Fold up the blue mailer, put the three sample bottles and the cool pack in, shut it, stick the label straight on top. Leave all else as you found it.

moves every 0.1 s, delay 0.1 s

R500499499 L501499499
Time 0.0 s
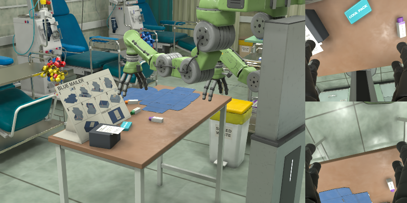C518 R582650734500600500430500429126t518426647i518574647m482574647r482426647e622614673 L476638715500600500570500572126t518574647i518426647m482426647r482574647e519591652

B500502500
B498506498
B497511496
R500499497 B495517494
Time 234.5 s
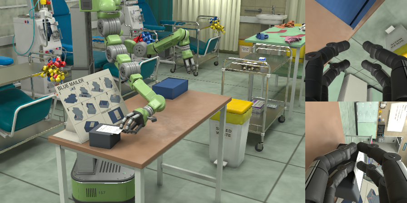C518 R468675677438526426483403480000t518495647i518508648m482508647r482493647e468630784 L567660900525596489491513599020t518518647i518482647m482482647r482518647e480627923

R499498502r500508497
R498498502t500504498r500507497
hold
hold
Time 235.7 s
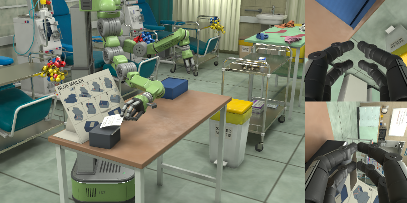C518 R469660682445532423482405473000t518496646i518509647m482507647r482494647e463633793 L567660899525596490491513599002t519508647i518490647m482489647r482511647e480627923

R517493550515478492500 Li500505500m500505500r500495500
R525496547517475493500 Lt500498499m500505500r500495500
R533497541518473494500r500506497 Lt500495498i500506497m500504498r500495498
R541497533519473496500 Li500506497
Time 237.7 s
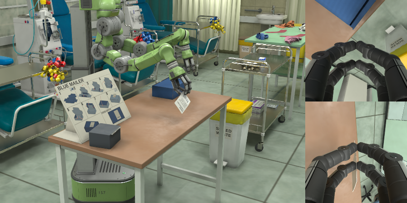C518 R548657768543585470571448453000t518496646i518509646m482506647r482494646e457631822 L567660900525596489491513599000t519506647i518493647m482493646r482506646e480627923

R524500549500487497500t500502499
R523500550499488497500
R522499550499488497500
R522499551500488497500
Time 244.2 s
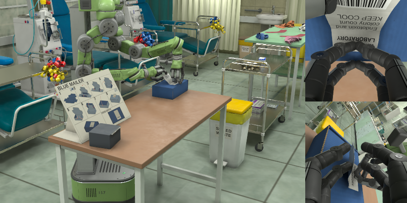C518 R518660880575515564545417467017t518484647i518516647m482516647r482484646e396643830 L543671872505600497550500587000t519504646i518494646m482494646r482505646e476628911

Rt500501500i500499500m500499500r500498500e499505500 Le496506502
Rr500500499
R499500501m500499500r500501500 Li500516494
R494499504r500502500
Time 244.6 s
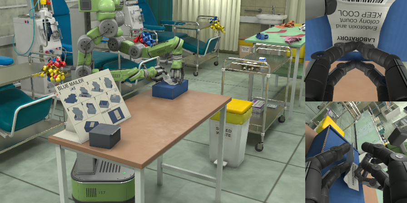C518 R518660880575515564545417467016t518484647i518516647m482516647r482481647e395644830 L543671872505600497550500587000t519504646i518494646m482494646r482505646e476628911

R489500507
R485499508r500505499
R480498507498499501500r500506498
R476493503491496502500r500503499
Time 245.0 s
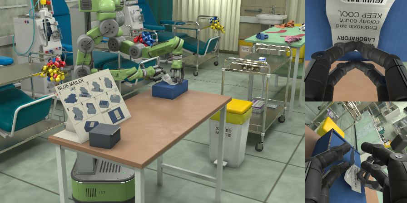C518 R515660882575515564545417467016t518484647i518516647m482516647r482482647e393642826 L543671872505600497550500587000t519504646i518494646m482494646r482505646e476628911

R473488498483493503500r500501500
R470484492476490505500
R467481488472488507500 L498509501
R465481486469488508500 L498501501
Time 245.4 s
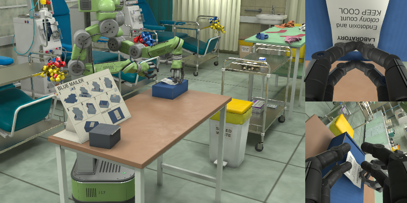C518 R503655882568532566550414491015t518484647i518516647m482516647r482484647e385634824 L543671872505600497550500587000t519505646i518494646m482494646r482505646e476628911

R469482487471489507500 L493494504
R482489491483493504500 L476493513501500501500
R493496498 L463496520501500502500r500487494
R497499502 L472505516
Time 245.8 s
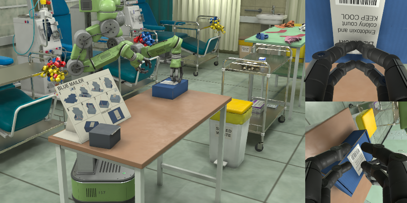C518 R491649876555561557556422528015t518484647i518516647m482516647r482484647e385634822 L539670874504600498550500587000t519505646i518494647m482494646r482505646e472628913

R498499502499500500500 L489510507
L499510501
R501501500 L501508500
L500509500
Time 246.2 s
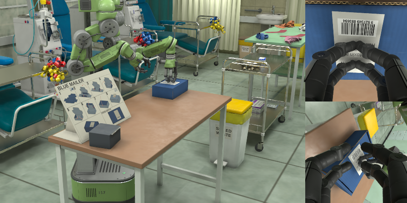C518 R490649876555562557556423530015t518484647i518516647m482516647r482484647e385634821 L532672878503600498550500587000t519505646i518494646m482494646r482505646e466630916

hold
L500501501
L497493502
L488492507
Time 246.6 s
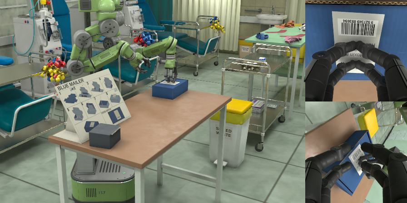C518 R490649876555562557556423530015t518484647i518516647m482516647r482484647e385634821 L532672878502600499550500587000t519505646i518494647m482494646r482505646e466630916

L480496511
L483505510
L493511504
L499512501
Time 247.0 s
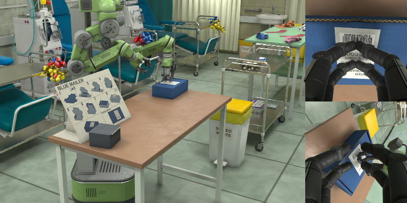C518 R490649876554562557556423530015t518484647i518516647m482516647r482484647e385634821 L526671881503600498549500587000t519505646i518494647m482494646r482505646e461631919

L501510500
hold
hold
hold
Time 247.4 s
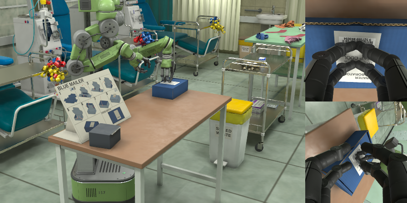C518 R489649876555562557556423530015t518484647i518516647m482516647r482484647e385634821 L526672882503600498549500587000t519505646i518494646m482494646r482505646e461631919

hold
R503500500
R504501500
R504501500
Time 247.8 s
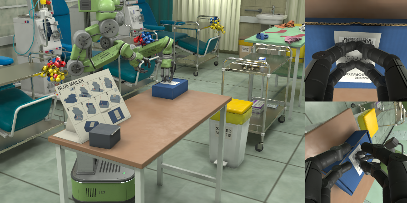C518 R490649876555562557556423530015t518484647i518516647m482516647r482484647e385634821 L526672882503600499550500587000t519505646i518494646m482494646r482505646e461631919

hold
hold
hold
R501498499t500495500i500505500m500505500r500495500 L504487504t499492496i500512494m500510495r500490495
R500495498t500489500i500511500m500511500r500489500 L509465509t499505499i500499498m500497499r500503499
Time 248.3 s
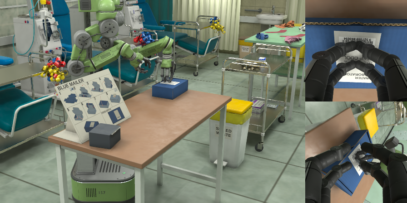C518 R490649876555562557556423530015t518484647i518516647m482516647r482484647e386635822 L526672882503600499550500587000t519505646i518494646m482494646r482505646e461631919

R499493498t500484500i500516500m500516500r500484500 L523457520t500518500i500483500m500483501r500518501
R497493499t500487500i500514500m500514500 L532466532t500522500i500478500m500479501r500522501
R498494499r500491500 L538473539
R499494499i500504500 L537478538e527479507
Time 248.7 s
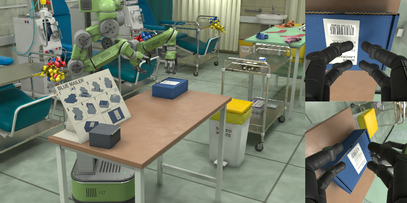C518 R490647875554562557556423530043t518470647i518529647m482529647r482471647e385634823 L535658889502600498549500587020t519519646i518483646m482482646r482517646e467622920

Re501498503 L523487524e516485505
L508495509r500502500
Lm500499500
hold
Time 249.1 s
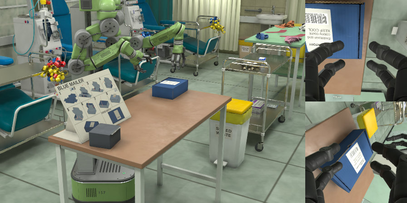C518 R490646875554562557557423530050t518467647i518533647m482533647r482467647e385634824 L545652900502600498550501587040t518528646i518472646m482473647r482527647e474615922

hold
hold
R500500501
L500501500
